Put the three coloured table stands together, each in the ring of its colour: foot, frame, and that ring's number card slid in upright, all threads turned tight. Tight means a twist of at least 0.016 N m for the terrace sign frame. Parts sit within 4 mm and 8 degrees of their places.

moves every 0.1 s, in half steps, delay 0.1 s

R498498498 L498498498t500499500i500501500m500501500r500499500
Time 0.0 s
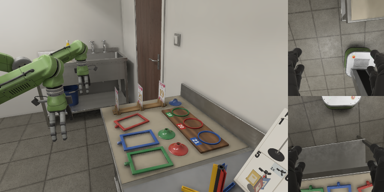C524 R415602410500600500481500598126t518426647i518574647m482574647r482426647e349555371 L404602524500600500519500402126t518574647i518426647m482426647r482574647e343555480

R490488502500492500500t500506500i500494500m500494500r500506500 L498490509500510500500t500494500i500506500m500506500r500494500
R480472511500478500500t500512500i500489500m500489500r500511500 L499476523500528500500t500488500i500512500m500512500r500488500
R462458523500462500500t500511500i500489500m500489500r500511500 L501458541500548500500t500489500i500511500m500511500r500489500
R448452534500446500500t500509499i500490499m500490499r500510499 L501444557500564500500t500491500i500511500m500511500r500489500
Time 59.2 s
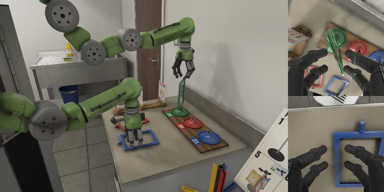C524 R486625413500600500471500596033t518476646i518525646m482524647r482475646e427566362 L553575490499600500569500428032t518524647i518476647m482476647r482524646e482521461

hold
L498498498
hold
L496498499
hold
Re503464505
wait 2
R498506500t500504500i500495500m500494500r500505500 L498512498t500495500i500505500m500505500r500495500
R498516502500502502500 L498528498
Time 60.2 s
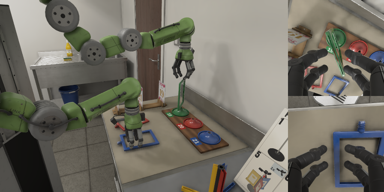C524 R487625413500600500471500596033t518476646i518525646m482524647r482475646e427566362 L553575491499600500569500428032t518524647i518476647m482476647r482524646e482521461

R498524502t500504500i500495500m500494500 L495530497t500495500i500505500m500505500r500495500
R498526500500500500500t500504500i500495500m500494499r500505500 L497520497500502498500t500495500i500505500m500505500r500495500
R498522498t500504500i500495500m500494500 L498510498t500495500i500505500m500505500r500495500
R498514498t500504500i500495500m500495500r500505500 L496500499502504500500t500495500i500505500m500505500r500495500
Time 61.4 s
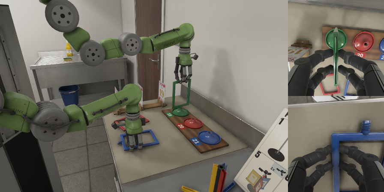C524 R487632414500600500471500596009t518487646i518512646m482512646r482487646e428567363 L553581491499600500531500405005t518510646i518489646m482490646r482510647e482527461

R497500497m500469483 L497500497500616498500t500479488i500531482m500530482
R497498497 L495502497500618500500r500470482
R497492497m500470483 L496502499500618500500
R497482497500500498500e502496502 L498502498500616500500e507522503
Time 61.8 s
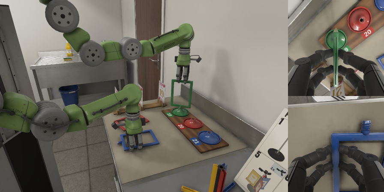C524 R487632414500600500471500596008t518488646i518511646m482511646r482487646e428567363 L553582491500600500460500408003t518508646i518490646m482491646r482510646e482532461

R503466495501502494500e495498497 L498502498500616500500e507514503
R513456493501502485500 L496502499500618500500
R529458483499506469500e493498495 L496502499500616500500e507522503
R541464474498510453500 L496504499500616500500
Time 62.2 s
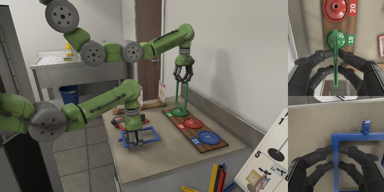C524 R488627413503600500472501596008t518488646i518511646m482511646r482487646e427566362 L553582491500600500404500471003t518508646i518490646m482491646r482510646e483535461

R546468469500510445500 L498502498500618500500
R550470468500510445500 L498502498500618500500
R550470468500510445500 L498504498500616500500
R551470470499510443500 L498502500500616500500
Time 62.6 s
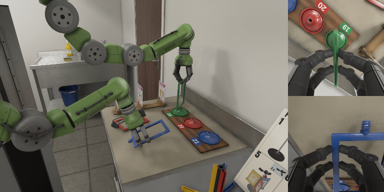C524 R499619407540592498482510598008t518488646i518511646m482511646r482487646e418570356 L553582491500600499423500564003t518508646i518490646m482491646r482510646e484539462

R551472470499510443500 L498502498500616500500
R553474470499510443500 L498504498502616500500
R552474468499510443500 L498502498502618500500
R553474470499512443500 L498502498500618500500
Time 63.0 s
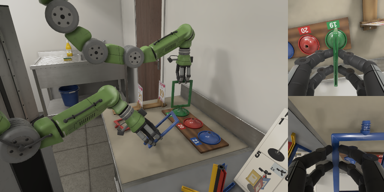C524 R510612401570572494493516599008t518488646i518511646m482511646r482487646e411574350 L553582491500600500487500599003t518508646i518490646m482491646r482510646e485541462

R553474470501512442500 L498502498500616500500
R553474470499510443500 L498502498500616500500
R553474470499510443500 L497502497500618500500
R551476472500510447500 L497502497500618500500
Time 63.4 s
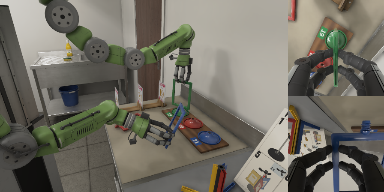C524 R524605393593533486510515598008t518488646i518511646m482511646r482487646e410577349 L553582491500600500575500566003t518508646i518490646m482491646r482510646e485543462

R542480478500508455500 L499502496500616498500
R531484483498504466500 L497502497498614500500
R516492488500502482500 L497502497498598500500
L497502497500574500500
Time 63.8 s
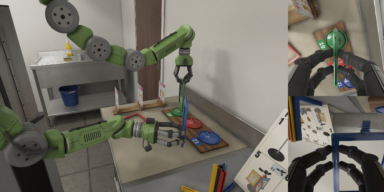C524 R534600389598501480519511597008t518487646i518511646m482511646r482487646e416578352 L553582491500600500599500485003t518508646i518490646m482491646r482509646e486545463

R498498498 L495502497500542500500
hold
hold
hold
